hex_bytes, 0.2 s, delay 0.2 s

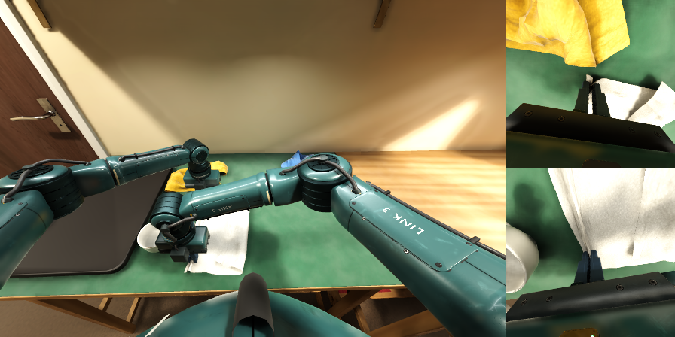R -167 498 212, -1 100 0, 100 1 0, 2. L -170 498 427, 0 100 0, 100 0 -1, 8. Base. Head 0 40. Camera 1312, 0 64 77, 100 0 0

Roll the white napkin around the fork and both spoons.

800800800800800800FFF7FC7FA800800800800F0C800800800800800
